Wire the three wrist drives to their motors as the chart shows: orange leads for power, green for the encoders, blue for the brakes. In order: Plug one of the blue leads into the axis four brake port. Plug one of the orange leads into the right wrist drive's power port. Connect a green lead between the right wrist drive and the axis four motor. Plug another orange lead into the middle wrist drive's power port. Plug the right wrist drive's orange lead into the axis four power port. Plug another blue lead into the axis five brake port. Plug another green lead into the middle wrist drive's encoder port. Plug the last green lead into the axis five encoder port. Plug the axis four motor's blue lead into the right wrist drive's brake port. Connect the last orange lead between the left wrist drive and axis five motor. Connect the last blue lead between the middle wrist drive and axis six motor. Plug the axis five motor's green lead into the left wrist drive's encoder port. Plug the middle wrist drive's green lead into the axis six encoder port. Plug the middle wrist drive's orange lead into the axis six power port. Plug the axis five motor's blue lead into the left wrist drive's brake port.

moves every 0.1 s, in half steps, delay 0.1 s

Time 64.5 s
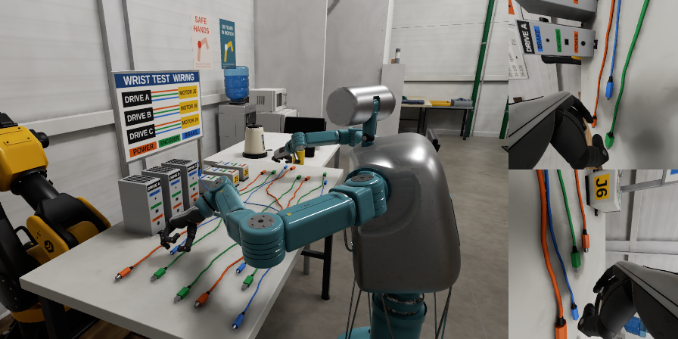C518 R544620662522571567405500532013t517526606i517567608m506543574e628578621 L447621444472571435592500460014t517474606i517433608m506456574e509586398

B440501499
B438501500
B438501500
B440501500
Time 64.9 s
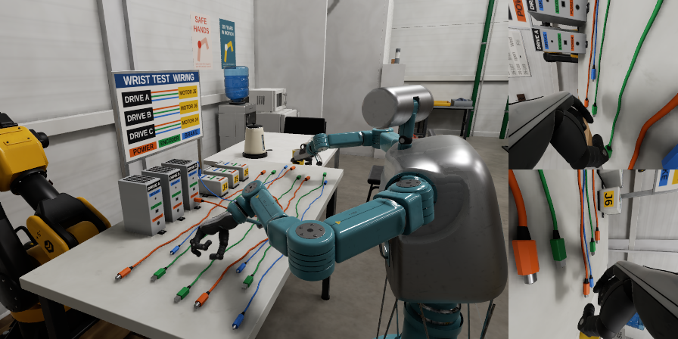C518 R569620650522571567405500532013t517526606i517567608m506543574e653578609 L471621433472571435591500460014t517474606i517433608m506456574e534586386

B446501499
B455500499
B466500500
B477500500
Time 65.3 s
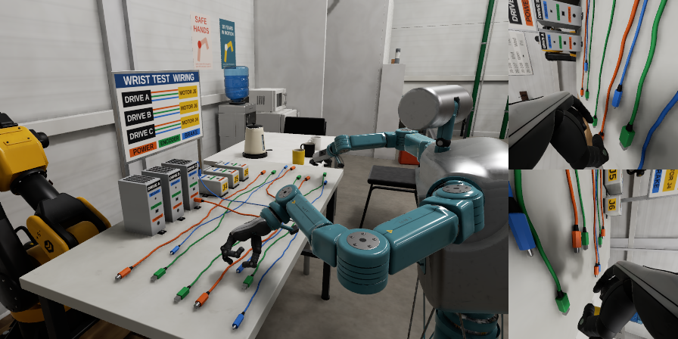C518 R588620642522571567405500532013t517526606i517567608m506543574e672578601 L490621425471571435591500459014t517474606i517433608m506456574e552586378

B490500500
hold
hold
hold
